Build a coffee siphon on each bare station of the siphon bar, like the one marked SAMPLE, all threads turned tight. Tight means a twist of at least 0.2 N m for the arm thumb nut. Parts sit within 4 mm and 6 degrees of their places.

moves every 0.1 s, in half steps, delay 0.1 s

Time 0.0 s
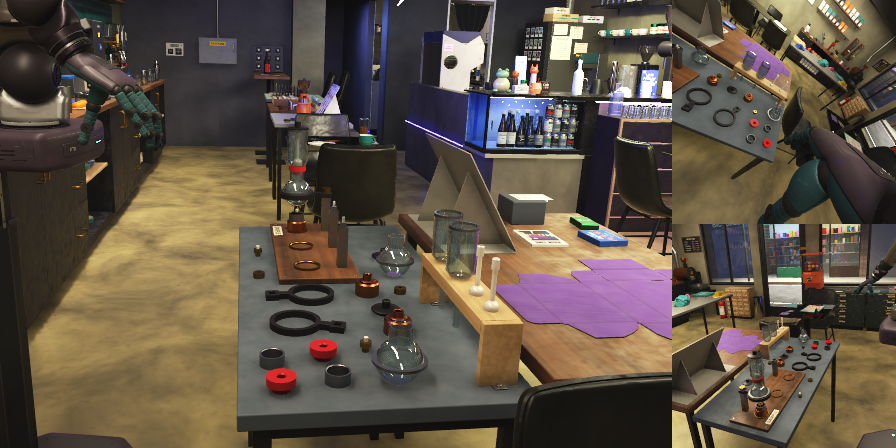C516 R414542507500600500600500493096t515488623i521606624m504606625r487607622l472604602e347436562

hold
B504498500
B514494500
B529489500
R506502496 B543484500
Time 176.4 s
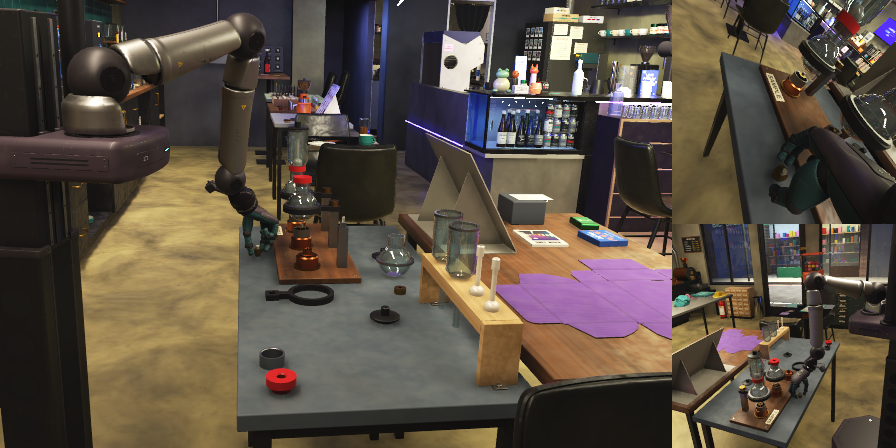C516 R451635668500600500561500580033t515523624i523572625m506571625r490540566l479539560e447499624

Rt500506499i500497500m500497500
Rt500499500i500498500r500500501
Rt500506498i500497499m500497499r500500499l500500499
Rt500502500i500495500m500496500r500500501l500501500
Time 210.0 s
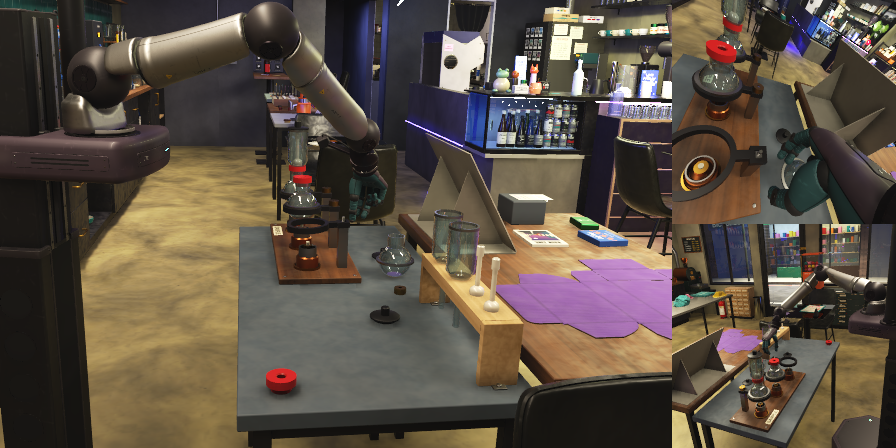C516 R517603630486599502548505588039t515520625i524574625m507574625r490540566l478539560e469494551

R531536464495574498500
R531536464493574497500
R533536464492574494500
R533536464492574494500
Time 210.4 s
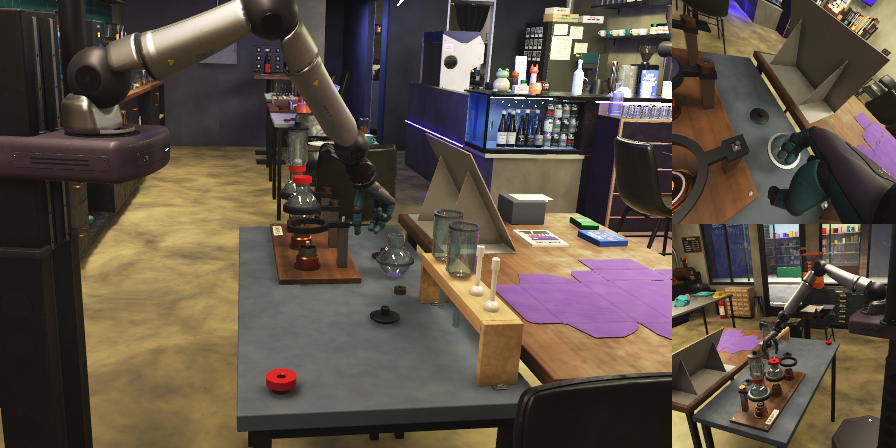C516 R522609624488599504580507560039t515520625i524574625m507574625r490540566l478539560e467486569

R533536464492574494500
R533536464492574494500
R534538462492574492500
R537540461491574492500
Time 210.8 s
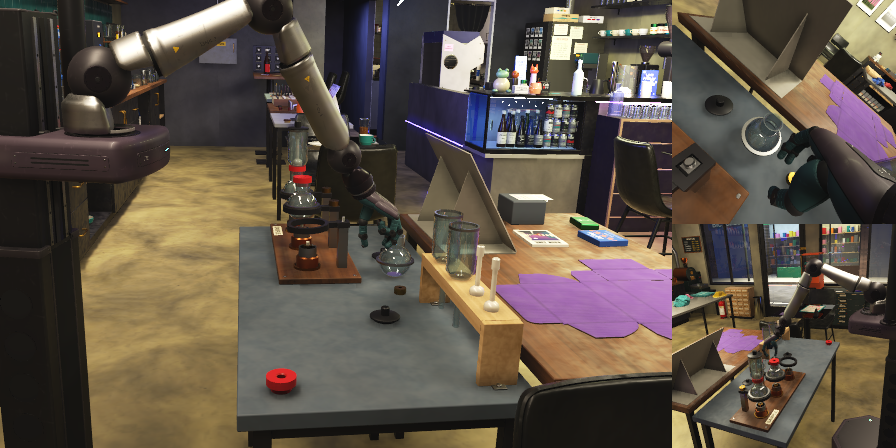C516 R528616618492600505598507521039t515520625i524574625m507574625r490540566l478539560e462488596

R540546459491574492500
R543550458491574492500
R544550460492562492500
R539546467493542495500
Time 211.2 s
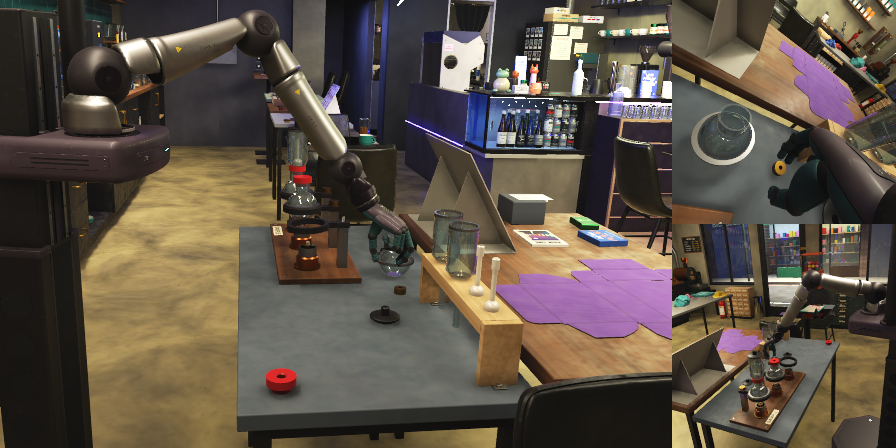C516 R535624610498600502598503478039t515520625i524574625m507574625r490540566l478539560e451507622

R527536473496522498500
R515524480
R506512487
hold
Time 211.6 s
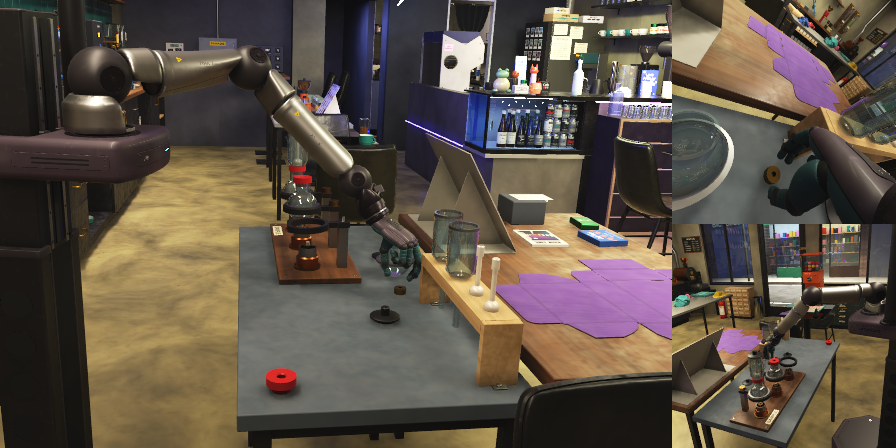C516 R540630606499600501594501465039t515520625i524574625m507574625r490540566l478539560e450517624

hold
hold
hold
hold
R499518497499502497500
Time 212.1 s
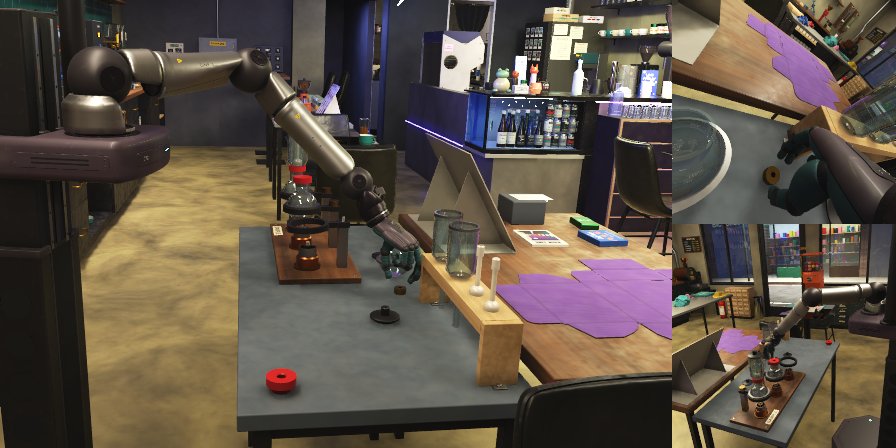C516 R541630606499600500594501465039t515520625i524574625m507574625r490540566l478539560e450517624

R499536497
R499544497
R498538499
R499522497
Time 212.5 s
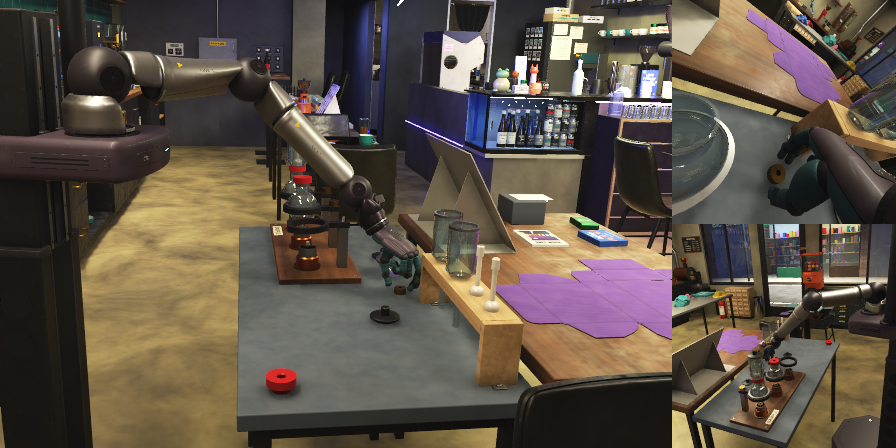C516 R541636606500600500593500464039t515520625i524574625m507574625r490540566l478539560e450524625

hold
hold
Rt500502500m500499500
Rt500506499i500498500m499497499r500500499l501500499
Rt500511498i500496500m499495499r500500497l501500497
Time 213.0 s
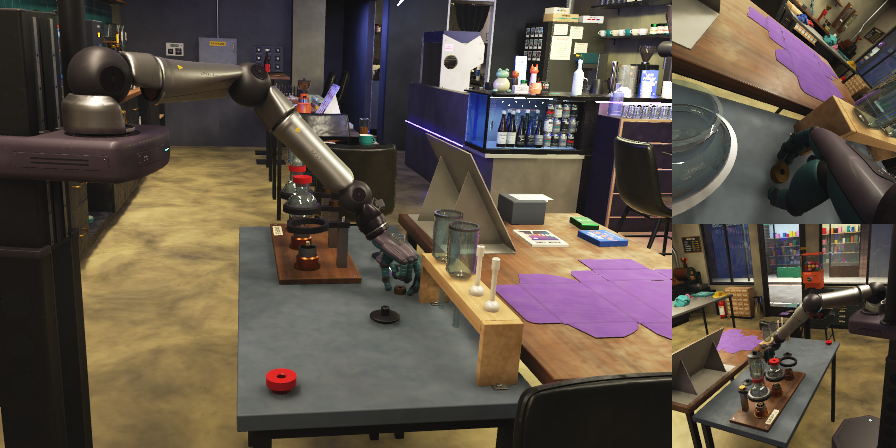C516 R541637606500600500593500464039t515520625i524573625m507574625r490540566l478539560e450525625

Rt501517496i499492499m500492498
Rt502519495i499490498m500491497r500500497l501500497
Rt500493502i500501501m500502501r500500502l500500502
Rt499494502i500501500m500501501
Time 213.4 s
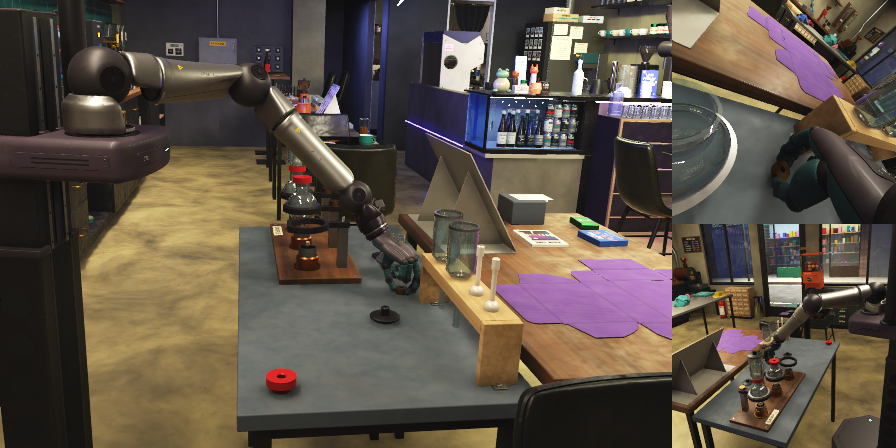C516 R541638606500600500593500464020t516533622i523568625m506567624r490540563l479539556e450525625

Rt500504499i500497499m500497500r500500501l500500501
Rt501517495i499491498m500491497r500500497l500500498
Rt502520494i499490498m500490497l501500497
Ri499490498r500500497
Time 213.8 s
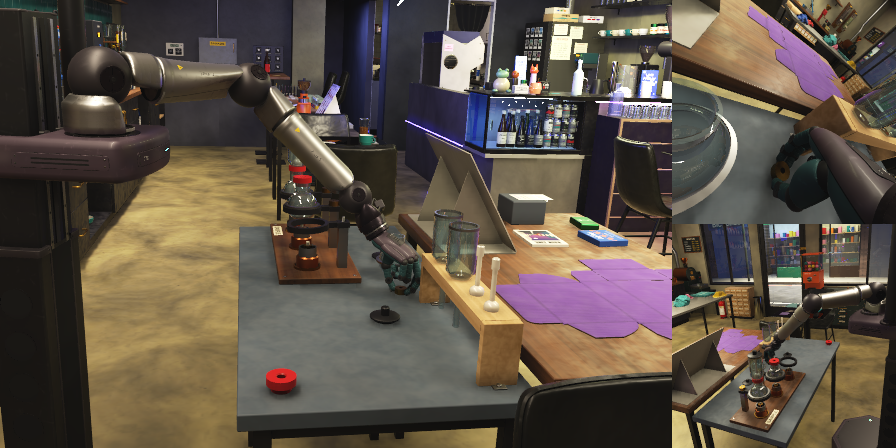C516 R541638606500600500593500464019t515532623i523566625m506566624r490540563l479539557e450525625

Rm500491497r500500497l501501498
Rt501517494i499489497l500501498
Rr500500497l500500498
Ri498490497l500500498
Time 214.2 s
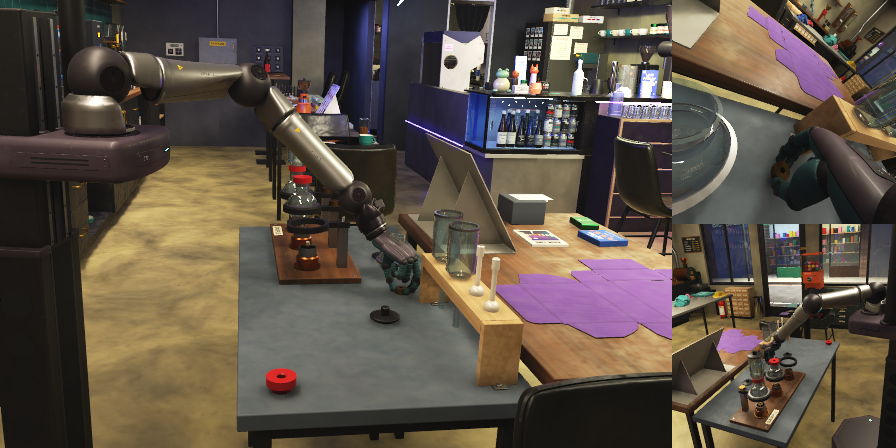C516 R541638606500600500593500464018t515532623i524566625m506565624r490540560l479540554e450525625

Rt502516495i498491498r500501497l500501498
Rt502515495i498492498m499492498
R498492499t502514496i499492498m499493498l500501499
R498478499t501513496i499493498m500494498r499501499l500501499
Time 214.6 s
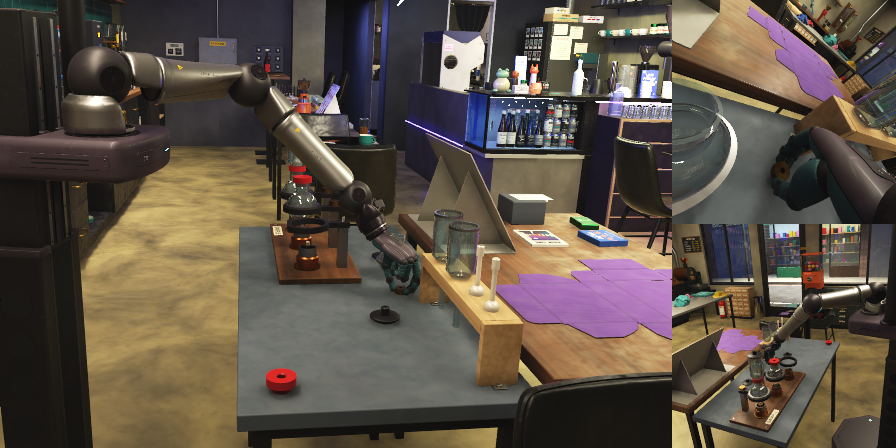C516 R541638606500600500593500464019t516532623i523566625m506565625r490541557l479541552e450525625

R498454499500494500500t501512497m500495498
R499426497500484500500t501510497i499494498r500502499
R493404501500466500500t501510497m500496498
R483394510500448500500t501509498i499495499
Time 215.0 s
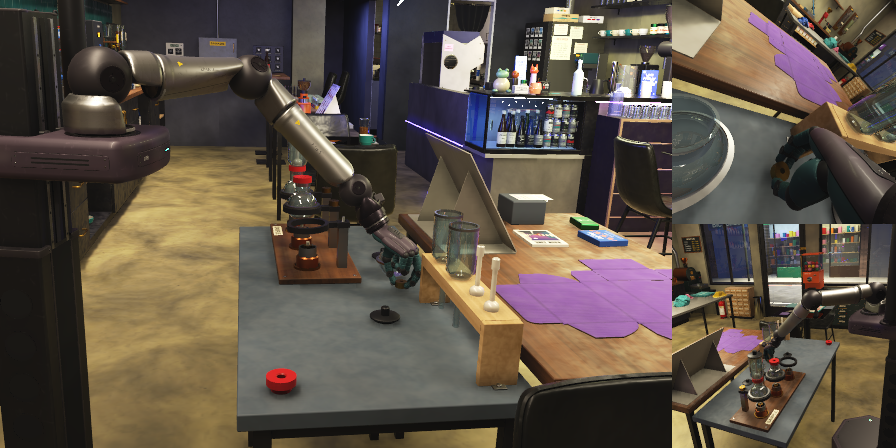C516 R541630606500600500595500469019t516531624i524565625m506565625r490542556l478542551e452513622

R466398527500432500500m501496499
R455410543500424500500t501511497i499494499
R445424555502420501500
R443434560502418501500t500509497i499495498
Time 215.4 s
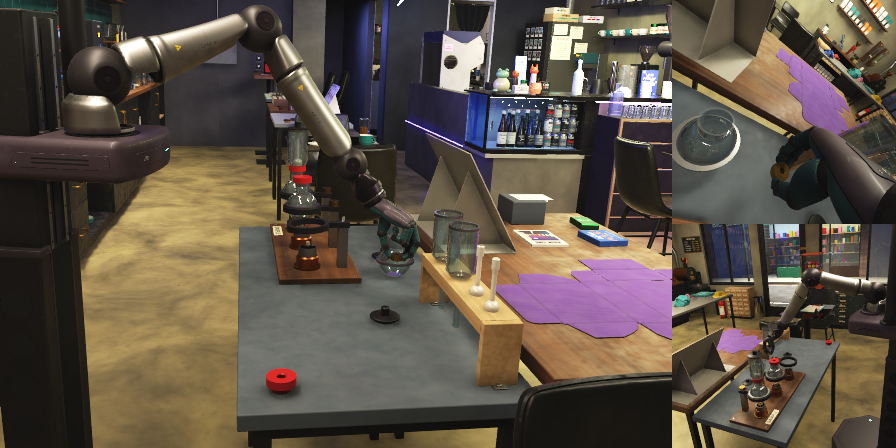C516 R536615610500600499600500505019t516531624i524566625m506565625r490543556l478542551e459487601

R440442561503420499500t500508498i499495499m500496499
R438448562503420499500t500506498i499496499m500497499
R433452562502420501500t501507498
R430452565502420501500
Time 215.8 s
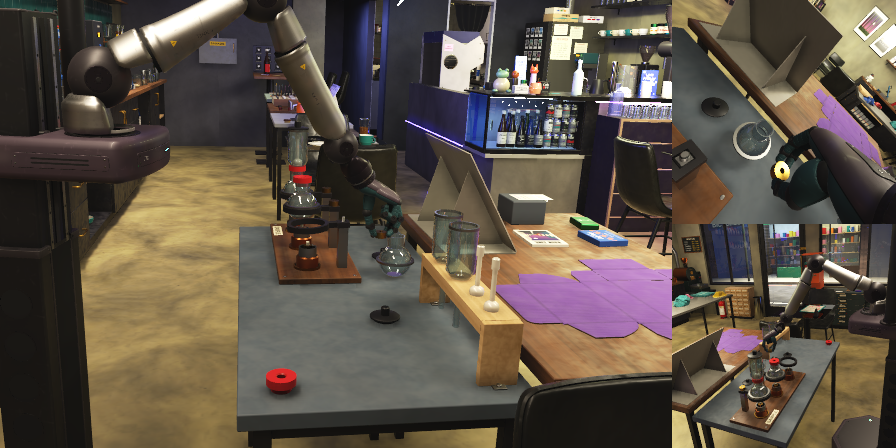C516 R526605621501600500587499549020t515531624i524566625m507566625r490543556l478542551e462479578

R428452569502422501500
R424454574502426501500
R426466568502440501500
R438484556502460501500
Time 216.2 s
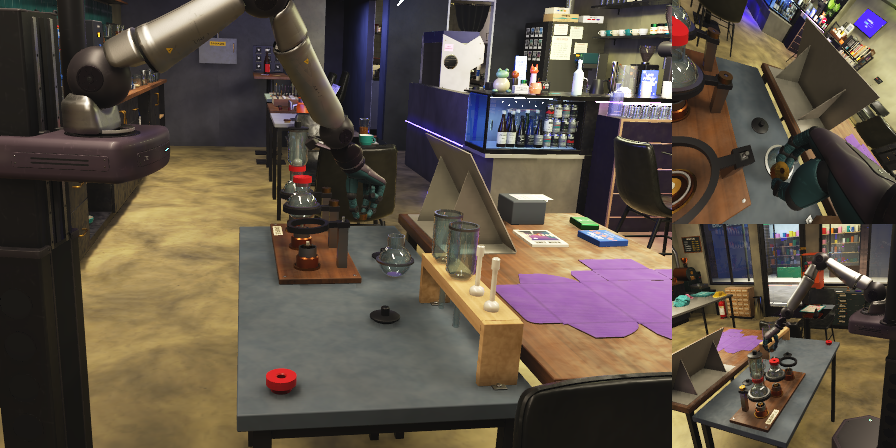C516 R514598633501600500558499581020t516531624i524566625m507566625r490543556l478542551e464480561

R455500537
R473506521
hold
R492500503
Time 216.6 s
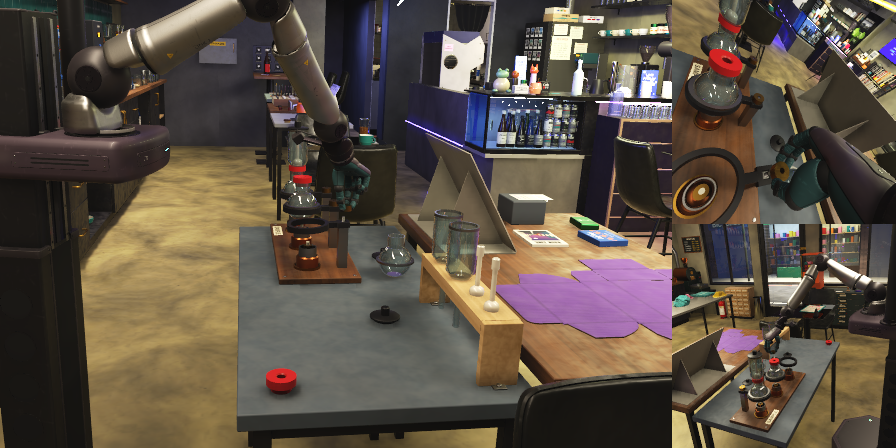C516 R508597639501600501547499588020t516531624i524566625m507566625r490543556l478542551e465481561

hold
hold
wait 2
R497508497
R495516496
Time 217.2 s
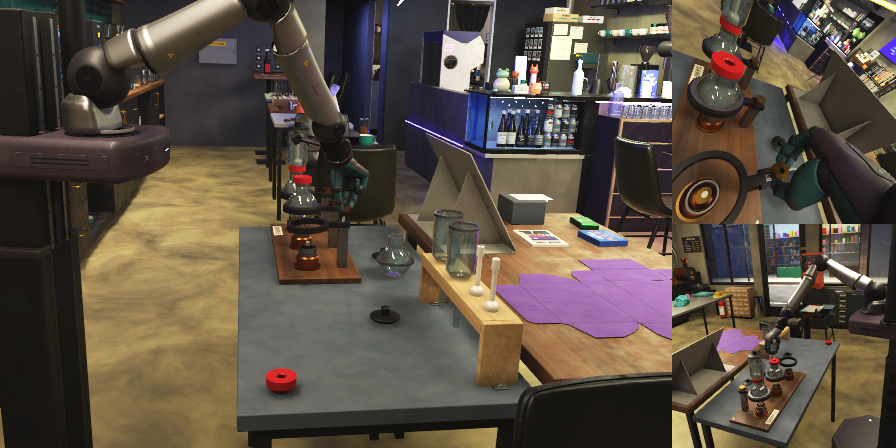C516 R507597640501600501547499588020t516531624i524566625m507566625r490543556l478542551e465481562

R495522496
R497518497
R496516498
R498512499
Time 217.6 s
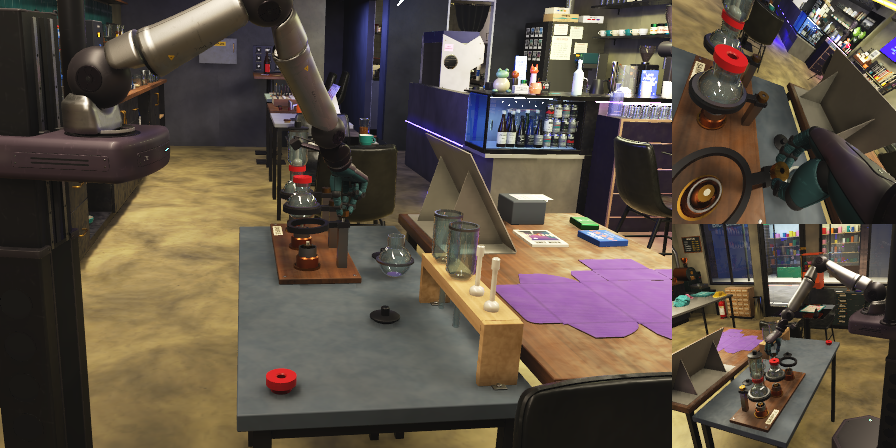C516 R507601639500600501547499588020t516531624i524566625m507566625r490543556l478542551e466483562

R498512499
R498510499
hold
Rt501510498i499494499m500495499
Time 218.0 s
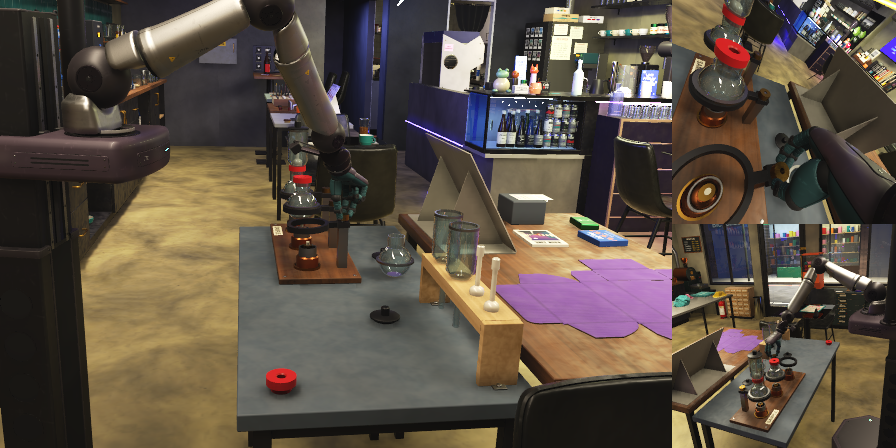C516 R507603639501600501547499588020t515530624i523565625m506565625r490543556l478542551e467485563

Rt501511497
hold
Rt501509498
Rt501507498i500496499m500497499
R494504499499516502500t501505499i500497499m500498499
R492504499499546502500t501504499i500498499m500499499r499500501l500500501
R492504499499574502500
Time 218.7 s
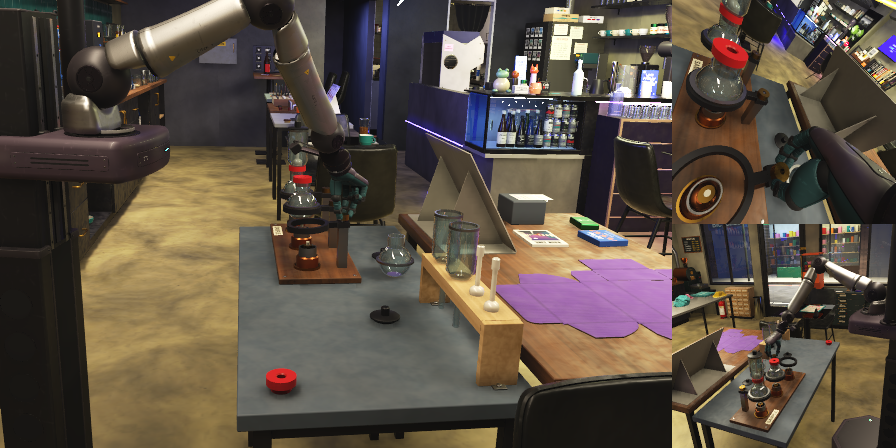C516 R507603639500600501554499584020t515530624i524565625m506565625r490543556l478542551e465482568

R494502499498592499500t502506499r500499502
R496496498499598497500t503510498i499496499m500494499r500500501
R500496496499598497500t502511497i499495499m499492498r500500499
R501496494499596497500t501509497m499492498l501500499
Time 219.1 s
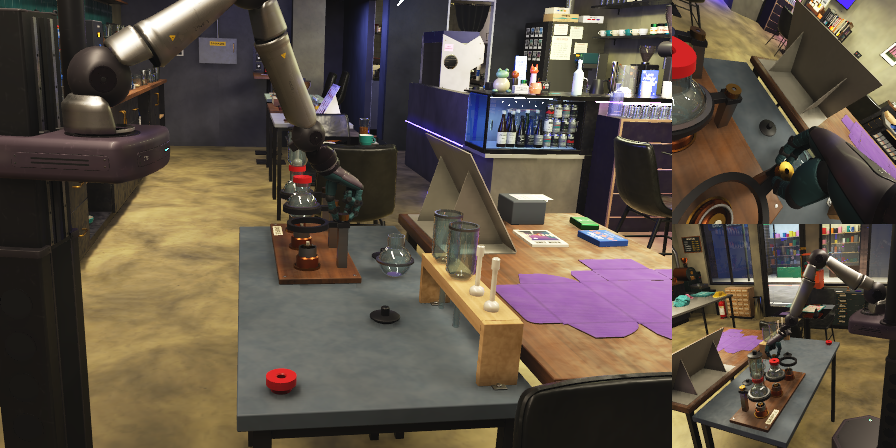C516 R506604640500600501589500546017t517533624i524564625m507568625r490542557l478542552e448473604

R501498494498594499500t500506498i499496499r500501499
R498496495498592499500t498505498i499496499m500493498r500501499l500500499
R499494497499582497500t498503499i499497499m500496499e316626670
R496492498499556497500t499502500i500499500m500499500r500499500
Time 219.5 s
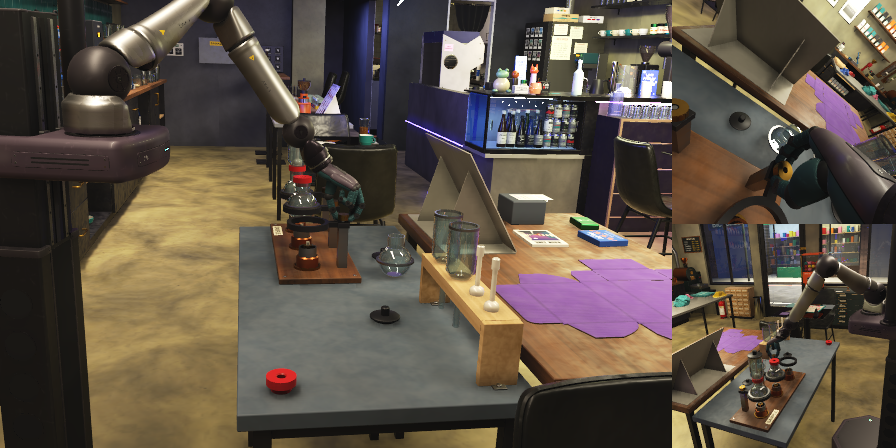C516 R506604640500600500600500496019t517532623i524564625m507569626r490543556l478542551e421485636

Rt501500500i500501500m499500500l500500501
Rt501498500i500504500m499502499
Rt501497500
R498498499i500502500
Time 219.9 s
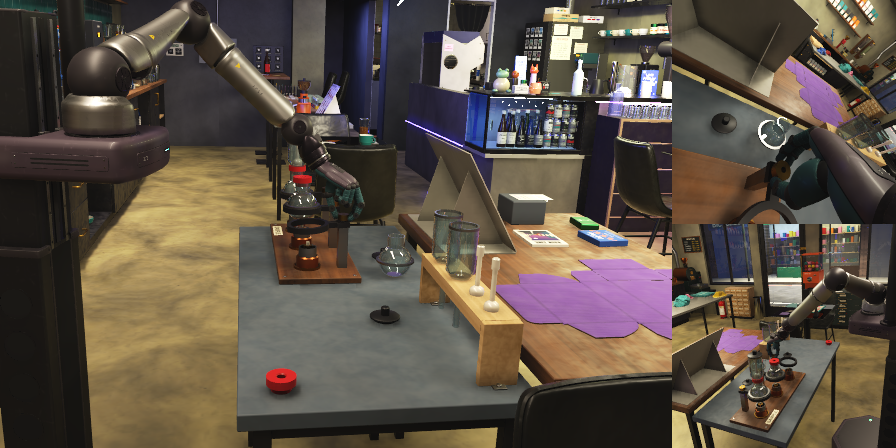C516 R506603640500600500599500483024t518530624i524568625m506571625r490542557l478542552e413492643

Rm500499500
Rm500499500
Rt499497500r500499502l501500501
Rt498496500i500501500r500499506l501498505
Rt498496500
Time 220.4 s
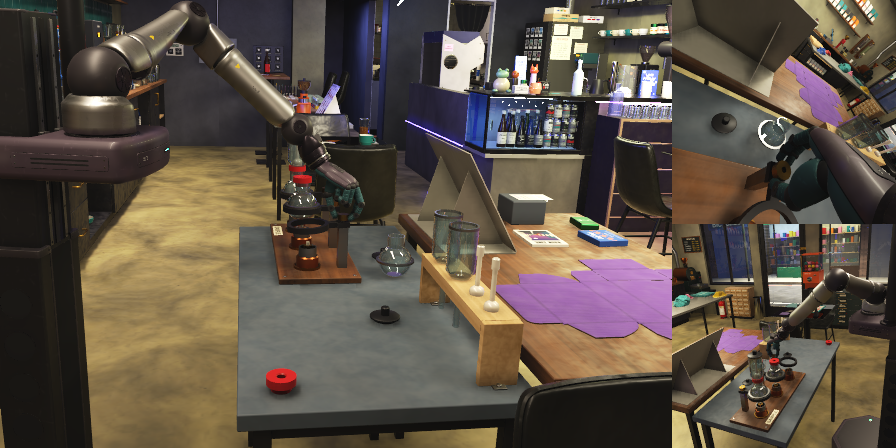C516 R506603640500600500599499483027t517528624i524569625m506570625r490541558l478541552e412492643

Rt498497500l500499502
Rr500500502l500500502
Rr500500502
R499498497r500500502
R510496476r500500502l501500502
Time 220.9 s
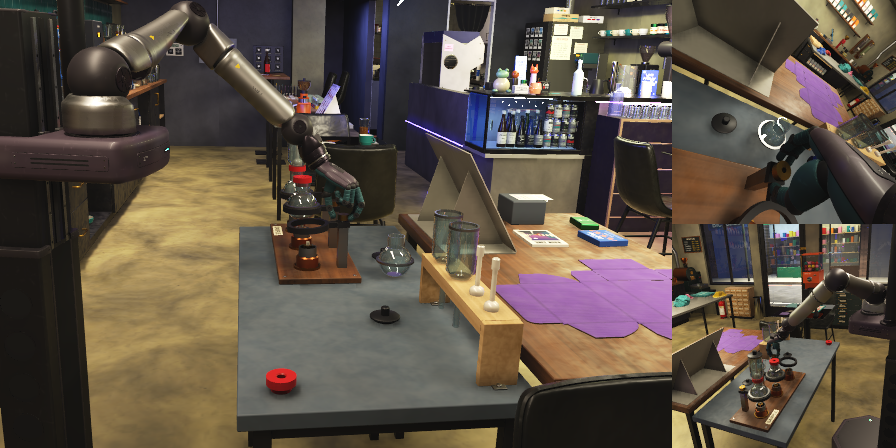C516 R506603640501600500599499483031t515524624i524570625m506570625r490541564l478540558e412492643

R529496449
R532496462
R523498503502500501500r500499501
R512498551
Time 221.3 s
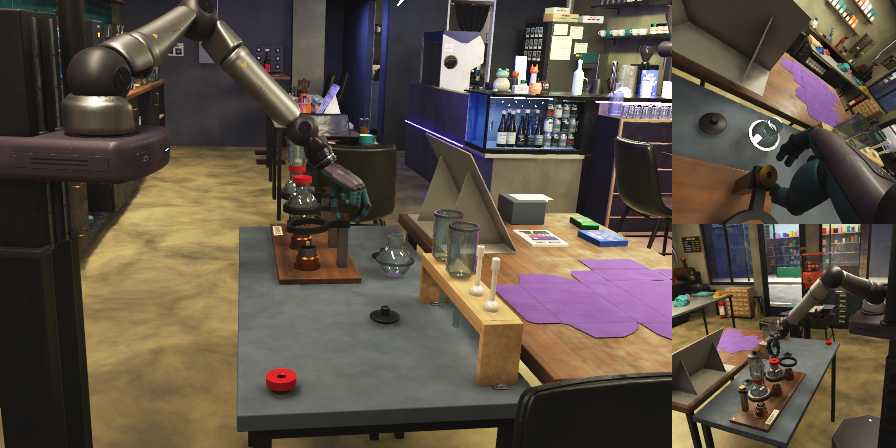C516 R511603635500600500599500483032t513522624i524570625m506570625r490541566l479540559e419490640

R513498575t502501501
R487498575t508502501
R449498556t513509501
R431500509t507508499
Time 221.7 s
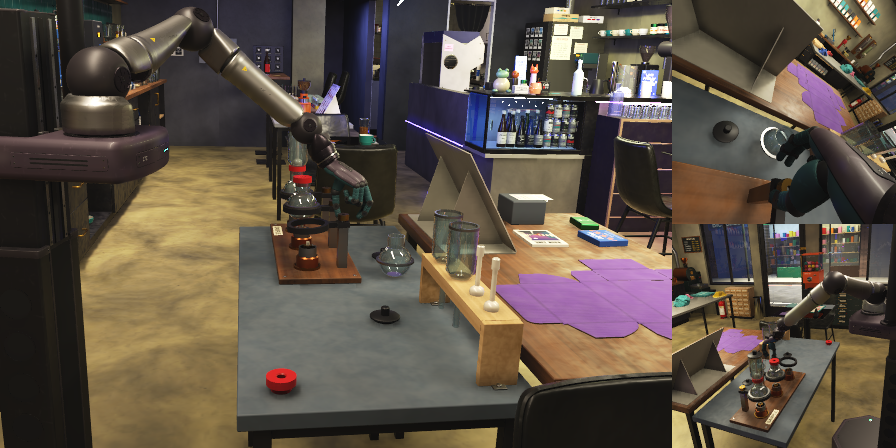C516 R509603646500600500599500484033t515522625i524570625m506570625r490540566l479540559e412496644

R445496465t501502499
R468496434t498500500
R479500414
R504502421m498489498
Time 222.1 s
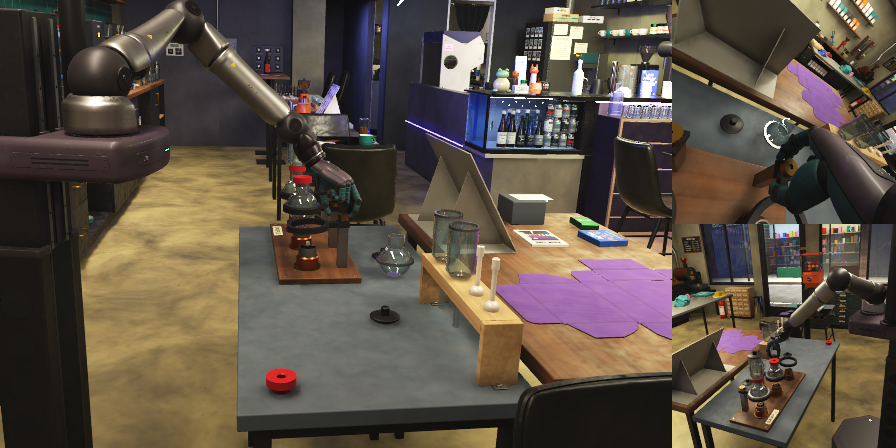C516 R503602640501600501599499484039t516524624i526576626m507579627r490540566l479540559e411489642

R544504441i497494499m499488497
R560502487i497489499m500497499
R552500531i499497500m500501500
R527500562
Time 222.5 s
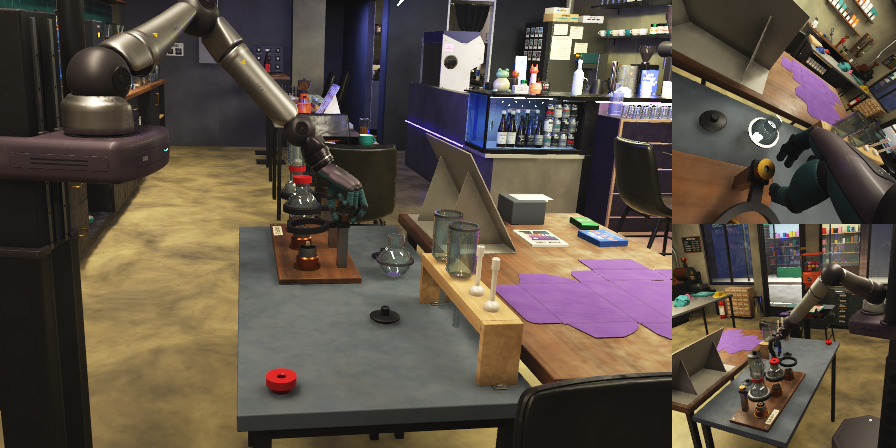C516 R510603635500600500599500483031t514523625i523569625m506569625r490540566l479540559e419490639

R517496575i500501500
R486496572t508503500
R448496554t512510500
R431500507
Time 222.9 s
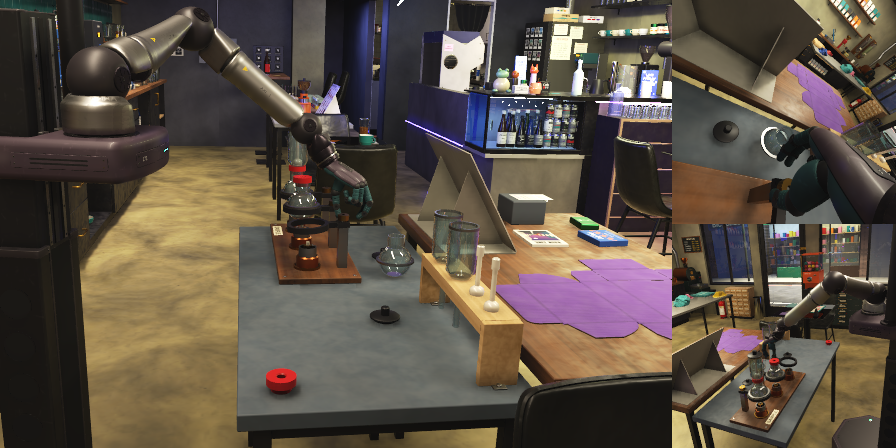C516 R509603646500600500599500483032t515522625i523570625m506570625r490540566l479540559e412496644

R446498463t501501500
R471498433t498499500
R479500414t498499500
R505502419m498490498
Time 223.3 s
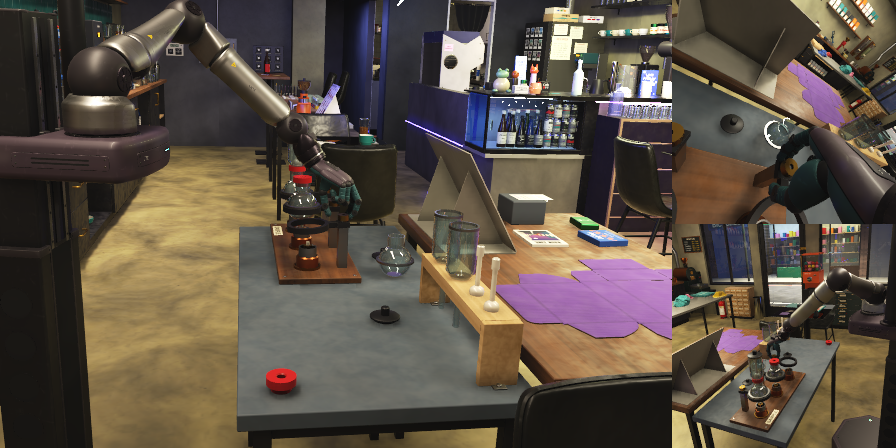C516 R503603640501600501599499484039t515523625i525576626m507579627r490540566l479540559e412489642

R544502441m499488498
R560500487i498490499m500497500
R550500531i500497500m500501500
R527500562i501500500
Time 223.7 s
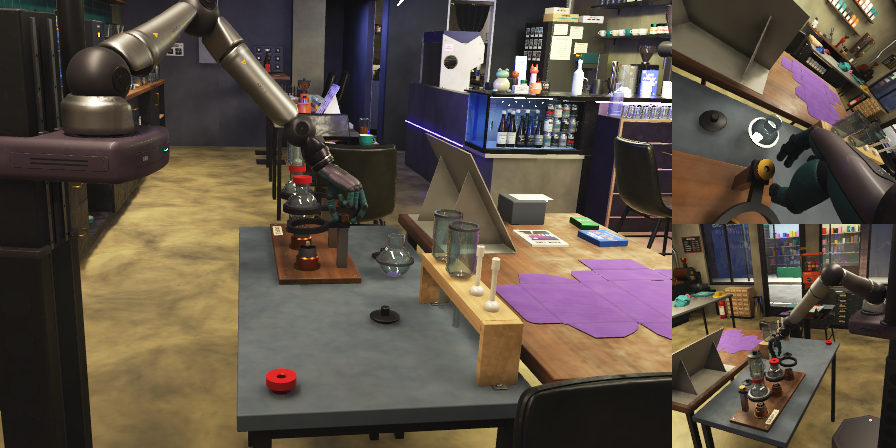C516 R510603635500600500599500483031t515523625i523569625m506569625r490540566l479540559e419489639

R517498575i500501500e464562537
R488496571t508503500i500501500
R448498554t511510500
R431500509
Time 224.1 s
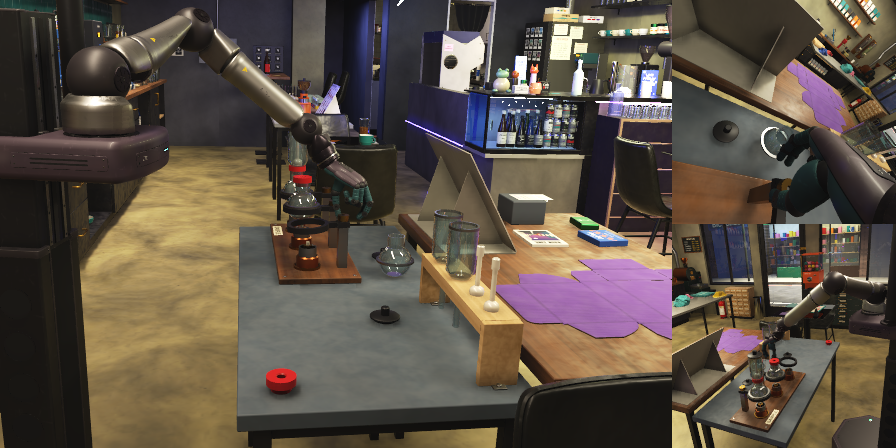C516 R509604646500600500599500484033t515522624i524570625m506570625r490540566l479540559e412497644

R445496465t500502500
R469496432t499500500
R479500414
R505502419t499499500m497490498
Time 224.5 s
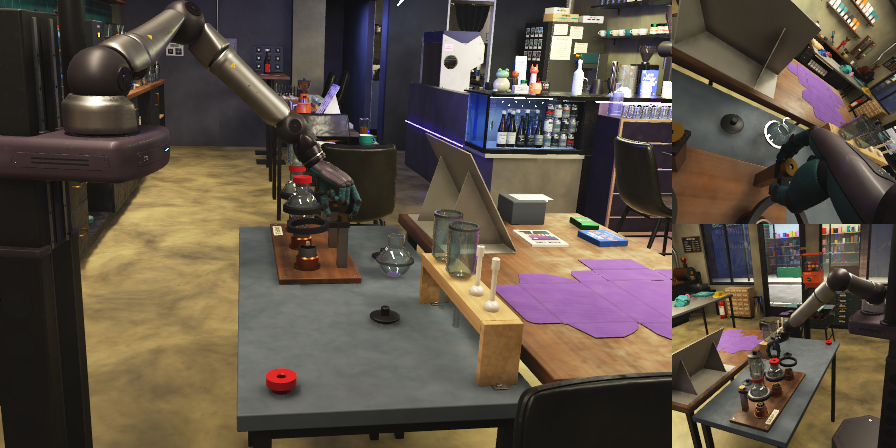C516 R503603640501600501599499484039t516524624i526576626m508579627r490540566l479540559e411489642

R544502441i498494499m498488498
R562500488i498489499m500496500
R552500531i499496499m501500500
R527500562i500499500m500502500
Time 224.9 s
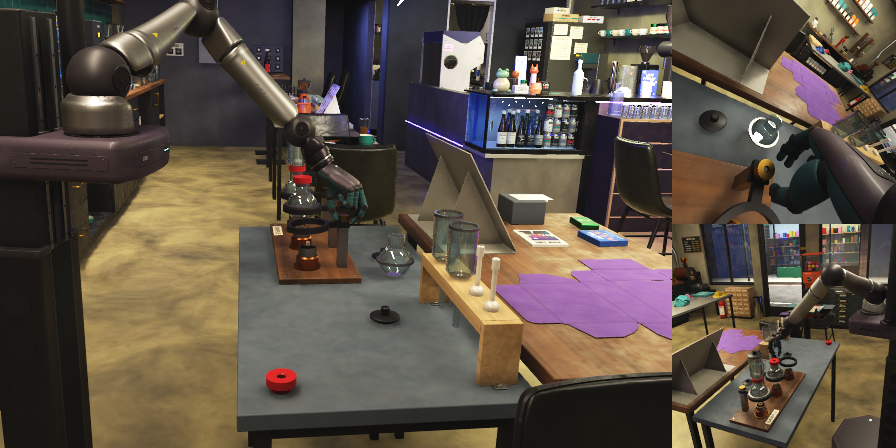C516 R510604635500600500599500483031t514523624i524569625m506569625r490540566l479540559e419490639

R515498574i500501500m500502500
R487496571t508503500
R449498552t512510500i500501500
R431498507
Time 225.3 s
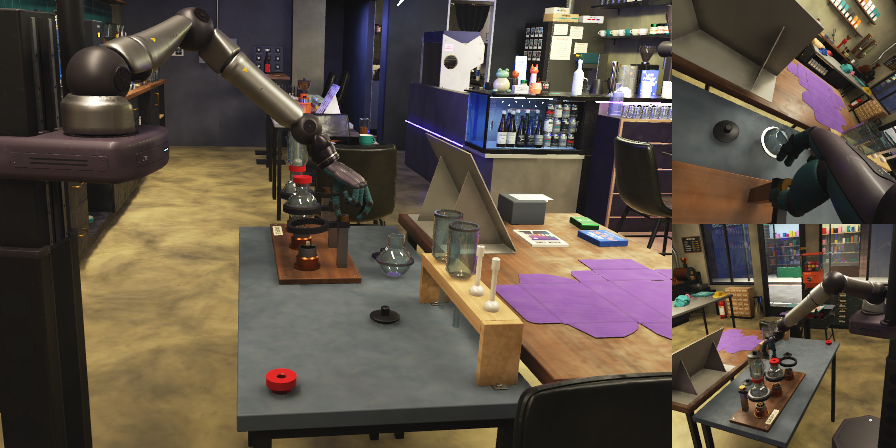C516 R509604646500600500599500483033t515522624i524570625m506570625r490540566l479540559e412496644

R445496465t500502500
R470496434t498500500
R478500416t498499500m499495499
R506502422m498489498
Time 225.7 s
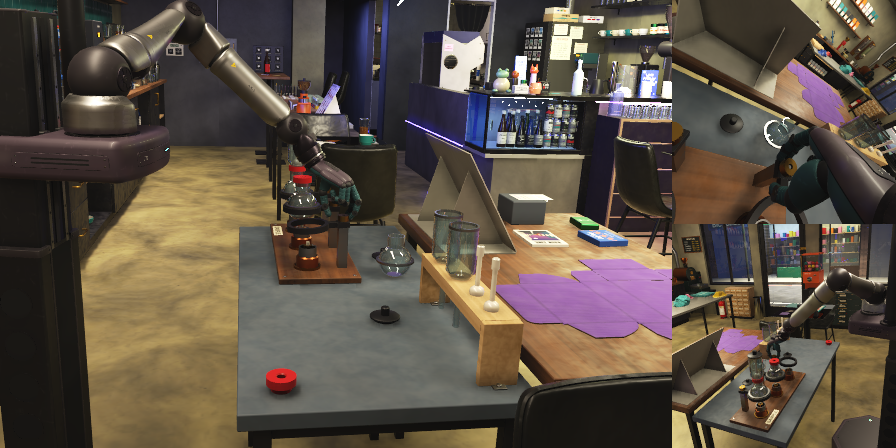C516 R503603640501600501599499484039t515524624i525576626m507579627r490540566l479540559e411489642

R544502441m498487497
R560500487i498489499m499496499
R550500531i499496500m500501500
R527500562i500499500
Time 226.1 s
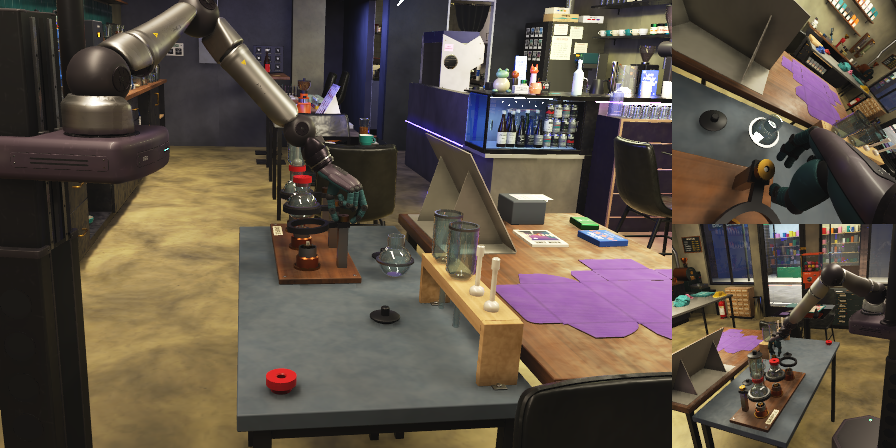C516 R510604635500600500599500483031t514523624i523569625m506568625r490540566l479540559e419490639

R518498573i500501500
R498496549t508503500
R474496504t511510500i500501500
R460498472t505508499
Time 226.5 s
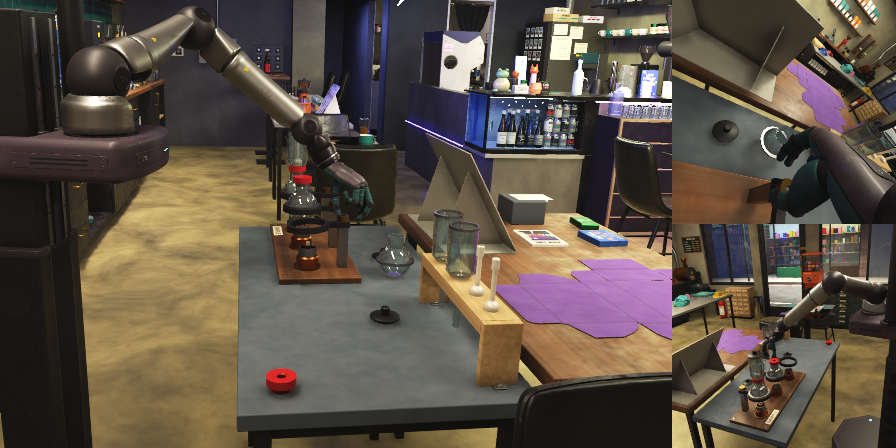C516 R511604643500600500599500484033t515522624i523570625m506570625r490540566l479540559e415495643

R467498470t501502500
R484498486500500500500t499500500
Rt498499500
hold
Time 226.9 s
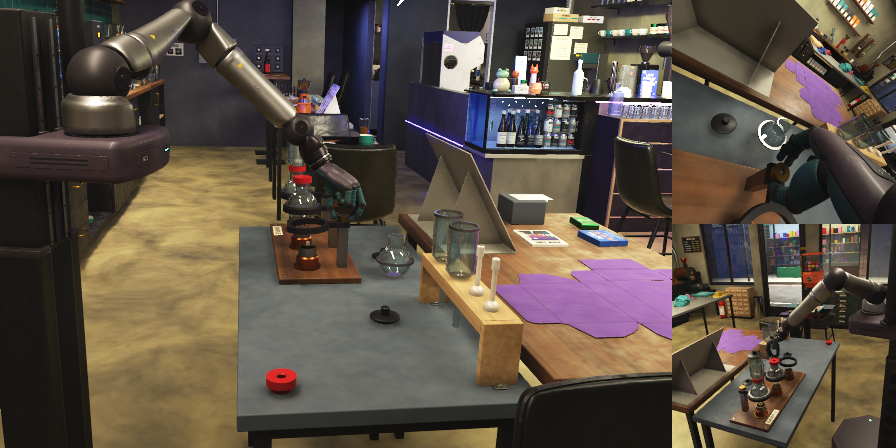C516 R507604640500600500599500483031t516524624i523570625m506570625r490540566l479540559e414492642

hold
R514496469
R527496448
R527498468
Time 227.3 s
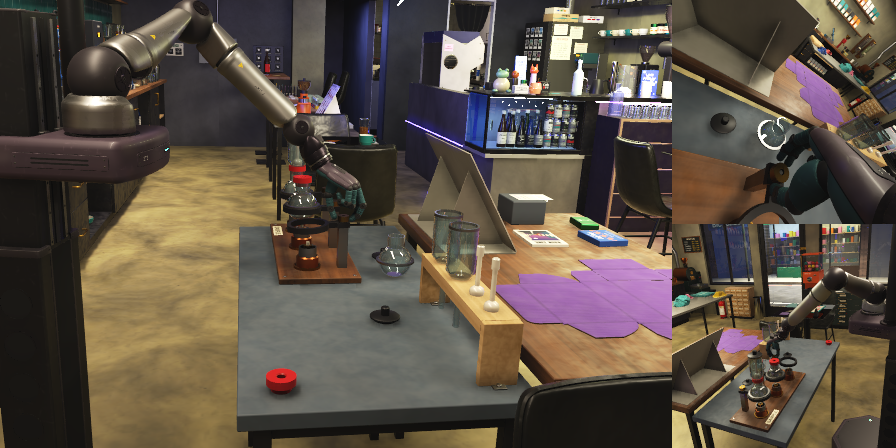C516 R509603637500600500599500483032t515523624i523570625m506570625r490540566l479540559e417490640

R517498516
R513498560
R508498576e461558535
R476498570t510504501
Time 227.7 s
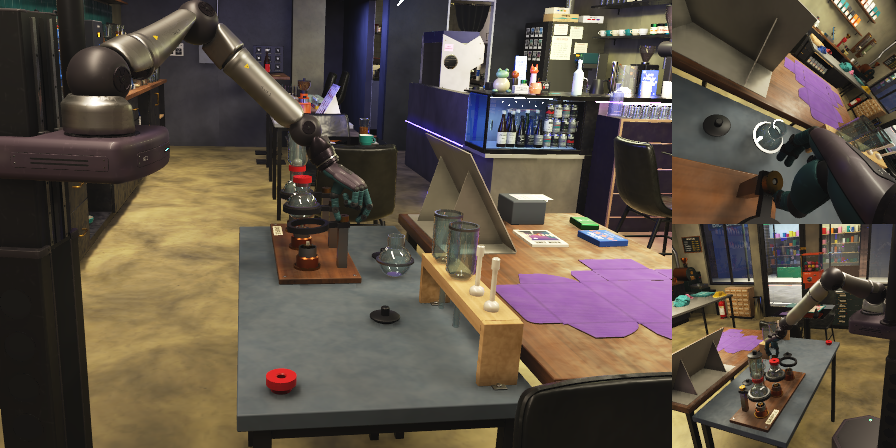C516 R511604641499600500599501483041t506514624i523570625m506570625r490540566l479540559e417494642

R439498543t512511500
R433498494t504506500
R453496453t500501500
R475498428t498499500
